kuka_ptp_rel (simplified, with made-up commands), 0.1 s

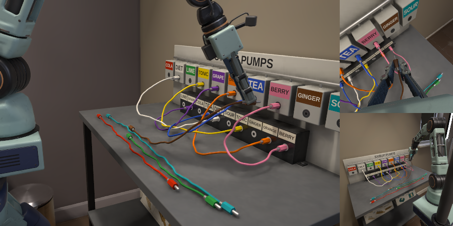R joints 29 19 3 97 2 34 -5, 587 -267 1067, 46 -19 -87, -38 -92 0, 15. Torso joints 335. Base. Camera 50 -827 1221, 47 84 -27, 88 -48 2

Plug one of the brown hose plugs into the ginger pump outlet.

PTP_REL {A1 3.16, A2 3.55, A3 2.27, A4 -4.88, A5 1.92, A6 2.22, A7 -6.73}
GRIP(0.0)
